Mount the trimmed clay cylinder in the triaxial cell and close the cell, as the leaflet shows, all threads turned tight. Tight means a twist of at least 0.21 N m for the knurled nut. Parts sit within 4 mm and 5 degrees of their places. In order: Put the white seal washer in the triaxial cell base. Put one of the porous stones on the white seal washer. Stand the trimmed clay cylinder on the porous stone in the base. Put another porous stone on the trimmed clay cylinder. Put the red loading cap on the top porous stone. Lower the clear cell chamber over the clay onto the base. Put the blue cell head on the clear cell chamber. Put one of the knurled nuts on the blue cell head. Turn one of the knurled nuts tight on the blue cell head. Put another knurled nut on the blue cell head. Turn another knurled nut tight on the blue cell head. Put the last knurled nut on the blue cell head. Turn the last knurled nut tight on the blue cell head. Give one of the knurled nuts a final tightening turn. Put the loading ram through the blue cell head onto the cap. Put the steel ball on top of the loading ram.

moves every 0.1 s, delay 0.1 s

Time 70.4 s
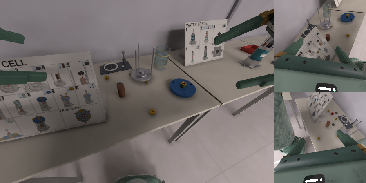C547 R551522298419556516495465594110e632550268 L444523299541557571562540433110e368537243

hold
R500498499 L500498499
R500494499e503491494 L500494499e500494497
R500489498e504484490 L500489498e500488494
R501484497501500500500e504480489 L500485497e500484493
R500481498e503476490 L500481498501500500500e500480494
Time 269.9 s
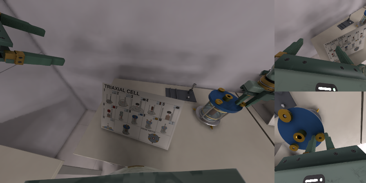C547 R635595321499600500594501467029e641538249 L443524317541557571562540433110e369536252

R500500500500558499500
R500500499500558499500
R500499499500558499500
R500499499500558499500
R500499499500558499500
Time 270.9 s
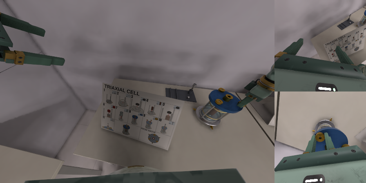C547 R635595321500600500416500446029e641538249 L443524317541557571562540433110e369536252

R500499498500558499500
R499499498500558499500
R499499498501558499500
R499499498501558500500
R499499498500559500500
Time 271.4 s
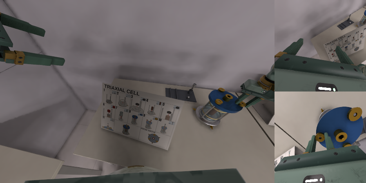C547 R636595321500600501421500562029e641538249 L443524317541557571562540433110e369536252

R499499498500558500500
R499499499500558500500
R500499499500558500500
R500499499500555500500
R500499499500542499500
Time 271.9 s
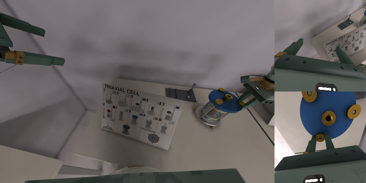C547 R636595321499600500521500598028e641538249 L443524317541557571562540433110e369536252

R500499499500526499510
R499499499500512500508
hold
hold
R501500500500495500500
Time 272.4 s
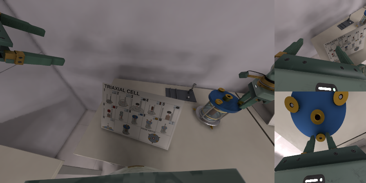C547 R635595321499600500553500585036e641538249 L443524317541557571562540433110e369536252

R501500499500475500500
R500499499500453500500
R499499500500444500500
R499500500500442501500
R500500500500442501500
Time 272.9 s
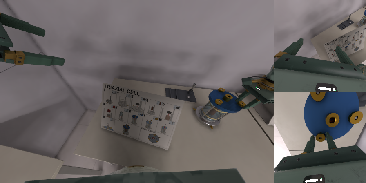C547 R636595321500600500495500600036e641538249 L443524317541557571562540433110e369536252

R501499500500442500500
R500499499499442500500
R499500499499442500500
R500500500500442501500
R500500500500442501500
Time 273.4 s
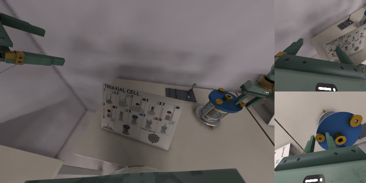C547 R635595321500600500408500539036e641538249 L443524317541557571562540433110e369536252

R500500499500442500500
R500500499500442500500
R500499500500442500500
R500499500499442500500
R500500500499442500500
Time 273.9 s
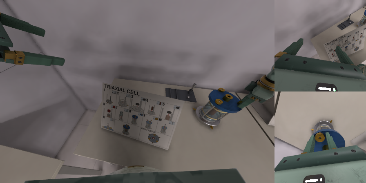C547 R636595321500600500425500434036e641538248 L443524317541557571562540433110e369536252

R500500500500442501500
R500499499500442501500
R500499499500442500500
R500500500500442500500
R500500500500442500500
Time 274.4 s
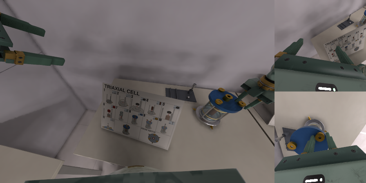C547 R635595321500600500537500407036e641539249 L443524317541557571562540433110e369536252

R500499500500442500500
R500499500500442501500
R500500499500442501500
R500500499500445500500
R500499500500459500500
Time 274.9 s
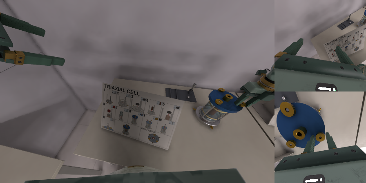C547 R636595321500600500600500493036e641539249 L443524317541557571562540433110e369536252

R500500500500475500464
R500500500500488500500
hold
hold
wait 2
R499499499500525500500
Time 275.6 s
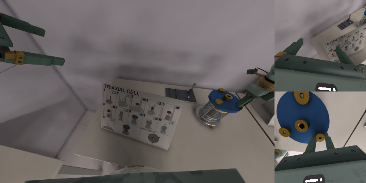C547 R636595321500600500597500526029e641539249 L443524317541557571562540433110e369536252

R499499499500550500500
R499499499500558500500
R499499500500558500500
R500499500501558499500
R500499499501558499500
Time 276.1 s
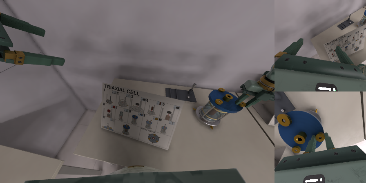C547 R635595321500600500590500457029e641539249 L443524317541557571562540433110e369536252

R500499499500558499500
R500499499500558500500
R500499499500558500500
R500499499500558499500
R500499499500558499500
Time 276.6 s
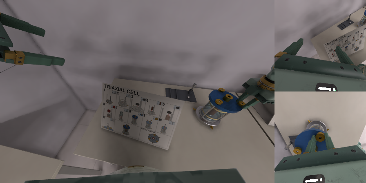C547 R635595321499600500489500401029e641539248 L443524317541557571562540433110e369536252

R500499499500558499500
R500499499500558499500
R500499498501558499500
R500499498501558499500
R500499498500558499500
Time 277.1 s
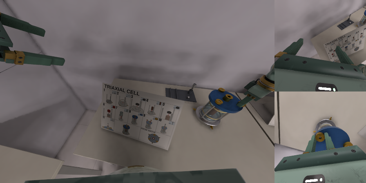C547 R635595321500600500406500466029e641539248 L443524317541557571562540433110e369536252

R499499498500558500500
R499499498500558499500
R499499498500558499500
R499499498500558500500
R499499498500558500500
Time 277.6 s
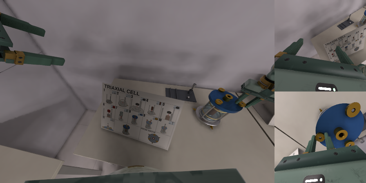C547 R636595321500600500421500562029e641539248 L443524317541557571562540433110e369536252

R499499498500558500500
R499499498500558499500
R499499499500556499500
R499499499500542500500
R499499499500525500510
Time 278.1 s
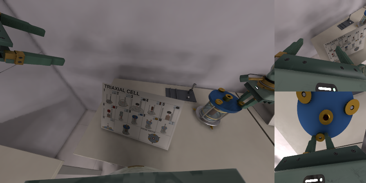C547 R636595321500600500531500595029e641539249 L443524317541557571562540433110e369536252

R499499499500512500507
hold
hold
R500499500500495500500
R500499500500475500500
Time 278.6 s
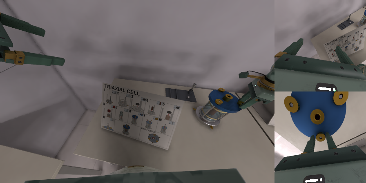C547 R636595321500600500553500585036e641539249 L443524317541557571562540433110e369536252

R500500499500453500500
R500500499500444501500
R500499500500442501500
R500500500500441500500
R500500500500442500500
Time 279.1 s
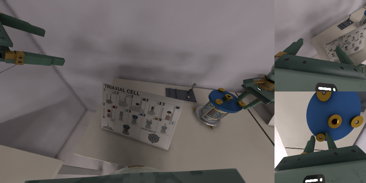C547 R636595321500600500473500596036e641538249 L443524317541557571562540433110e369536252

R500499500499442501500
R500500499499442501500
R500500499500442500500
R500499500500442500500
R500499500500442500500
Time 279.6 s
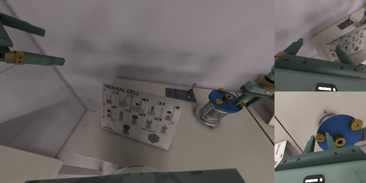C547 R636595321500600500402500518036e641539248 L443524317541557571562540433110e369536252

R500500500500442500500
R500500499499442500500
R499500499499442501500
R500499500500442501500
R500499500500442500500
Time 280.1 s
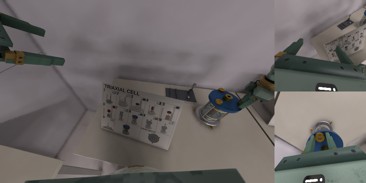C547 R635595321499600500441499419036e641539249 L443524317541557571562540433110e369536252

R500500499500442500500
R500500500500442501500
R500499500500442500500
R500499500500442500500
R500500500500442501500
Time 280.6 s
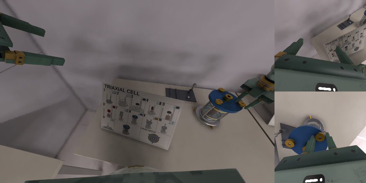C547 R635595321500600500548500412036e641539249 L443524317541557571562540433110e369536252

R500500499500442501500
R500500500500442500500
R500499500500445500500
R500500499500459500500
R500500499500475500464
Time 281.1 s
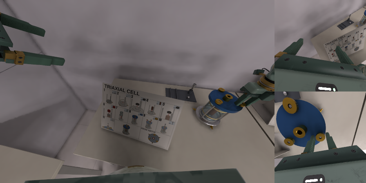C547 R636595321500600500600500503036e641540249 L443524317541557571562540433110e369536252

R500499500500488500500
hold
hold
hold
hold
R499499500500525500500
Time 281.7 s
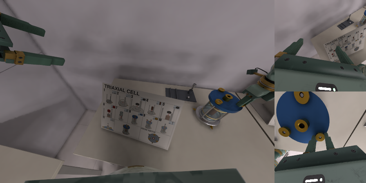C547 R636595321500600500597500526028e641539249 L443524317541557571562540433110e369536252

R499499500500550500500
R499499500501558500500
R500499500501558500500
R500499500500558500500
R500499500500558499500
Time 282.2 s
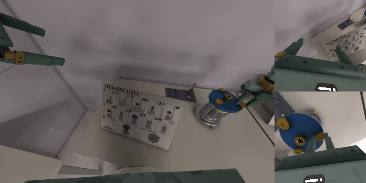C547 R636595321500600500579500438028e641539248 L443524317541557571562540433110e369536252

R500499500500559499500
R500499500500558499500
R501499499500558499500
R501499499500558499500
R501499499500558499500
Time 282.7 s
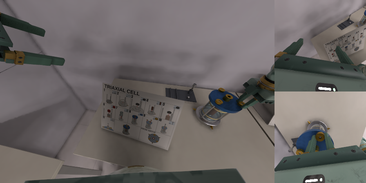C547 R635595321499600500489500401028e641539249 L443524317541557571562540433110e369536252

R501499499500558499500
R500499498500558499500
R500499498500558499500
R500499498500558499500
R500499498500558499500
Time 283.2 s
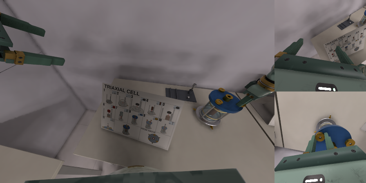C547 R635595321499600500406499467028e641539248 L443524317541557571562540433110e369536252

R500499498500558499500
R499499498499559499500
R499499498499559499500
R499499498500559500500
R500499499501560499500
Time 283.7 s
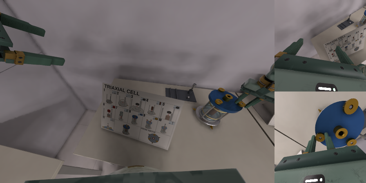C547 R635595321500600500428500570030e641539249 L443524317541557571562540433110e369536252

R501499499500559499500
R501499499500559499500
R500499499500556499500
R499500499500542500500
R499500499500526500500
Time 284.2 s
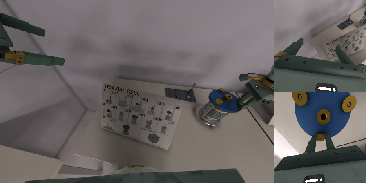C547 R636595321500600501530499595029e641538248 L443524317541557571562540433110e369536252

R500500499500513500500
hold
hold
R500500499500501500514
hold
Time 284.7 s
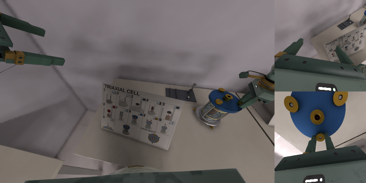C547 R636595321500600500552500585028e641539249 L443524317541557571562540433110e369536252

hold
hold
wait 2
R499491499
R499482500500498500500
R495477501500487500500
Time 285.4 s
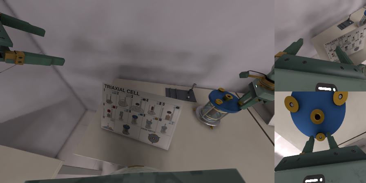C547 R635593321500600500553500585042e641538248 L443524317541557571562540433110e369536252

R490477501499475500500
R487483502499464500500
R485492502499457501500
R484496502500454501500
R486498502500453500504e499502505
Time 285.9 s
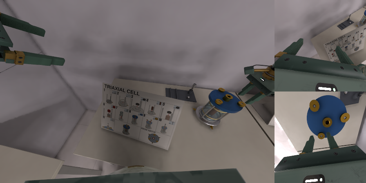C547 R630584322500600500502500600042e641540251 L443524317541557571562540433110e369536252

R487499501499453500500e499503504
R488499502499453501500e498506507
R488500502500453501500e498508506
R487500502500453501500
R488500501500453500500
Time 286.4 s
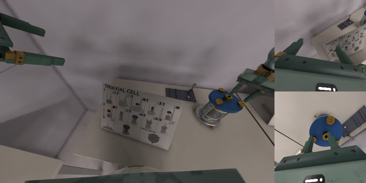C547 R623583323500600500428500569046e640543254 L443524317541557571562540433110e369536252

R488500501500453500500
R487502501499453500500
R486504502499454500500
R485507502500455501500e494518509
R485510502500457501500
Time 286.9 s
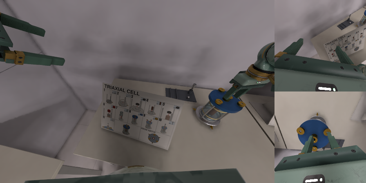C547 R616584324500600500401500485046e638548258 L443524317541557571562540433110e369536252

R487510502500466500500
R491507501500477500500
R495504500500486500500e499502501
R497502500500493500500e501498500
hold
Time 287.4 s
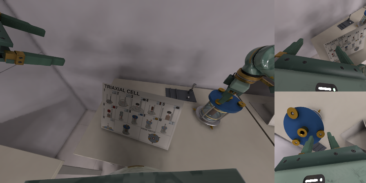C547 R609588325500600500431500428046e636555260 L443524317541557571562540433110e369536252

hold
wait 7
R500500499
hold
hold
R501506499
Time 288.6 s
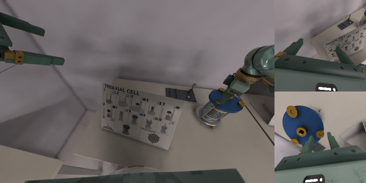C547 R609588325500600500432500427046e636554260 L443524317541557571562540433110e369536252

R501513499
R500514499
R500510500
R499507500
R499504500
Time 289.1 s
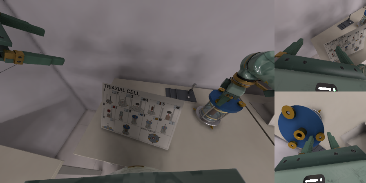C547 R609594324500600500432500427046e636557259 L443524317541557571562540433110e369536252

hold
R500500499
hold
hold
R500500500500500500460
R500500500500500500460
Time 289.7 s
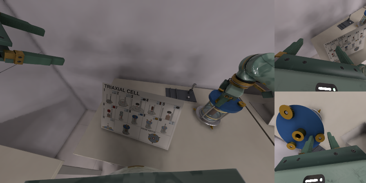C547 R609595324500600500432500427046e636558259 L443524317541557571562540433110e369536252

R500499500500500500468
hold
R500499499500503500500
R500499499500521500500
R500499499500540500500e502492499
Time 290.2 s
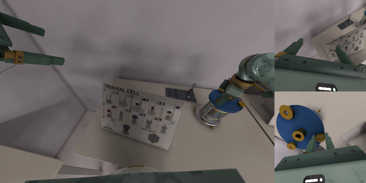C547 R609595324500600500431500428029e636558259 L443524317541557571562540433110e369536252

R500499499500549500500
R500500499500551499500
R500500500501551500500
R500500500501551500500
R501499500500551500500
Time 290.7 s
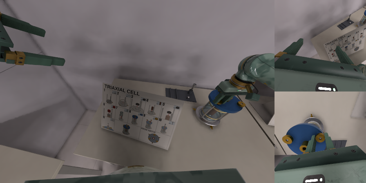C547 R609596325500600500400500497029e637552258 L443524317541557571562540433110e369537252

R501499500500551499500e501497500
R501499499500551499500
R501500499500551499500
R501500499500551499500
R501500499500548499500
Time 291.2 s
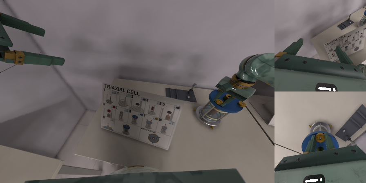C547 R609595325499600500449500586029e638549258 L443524317541557571562540433110e369536252

R501499499500536499500
R501499499500522500500
R500499499500511500500
hold
hold
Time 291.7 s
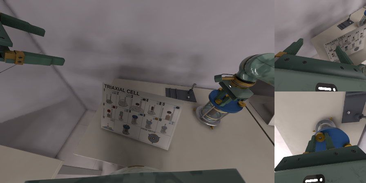C547 R609595325500600501503499600029e638547258 L443524317541557571562540433110e369536252

R500499499500501500513
hold
hold
R500500499
hold
hold
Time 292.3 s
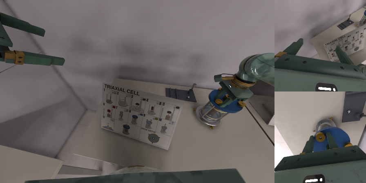C547 R609595324500600500505500600042e638547258 L443524317541557571562540433110e369536252

hold
R500490500
R498481501499497500500
R490479508499485501500
R480483516499472503500
R472490522498461504500
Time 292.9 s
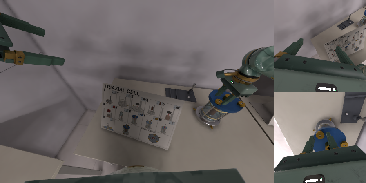C547 R608590325500600500500500600042e637547261 L443524317541557571562540433110e369536252

R469498525498454504500
R473502524498451503500e479508535
R480504522498451503504e481502530
R489506519497451502500e484497524
R496508517496451501500e485495521
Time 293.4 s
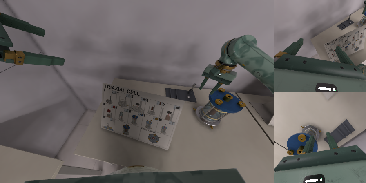C547 R593587338496600493420501560045e627553280 L443524317541557571562540433110e369536252

R500509517496451501500e485496519
R502510517496450501500e485498518
R503509517496450500500e485499516
R503509517497451500500e485502514
R504510518497451499500e485505512
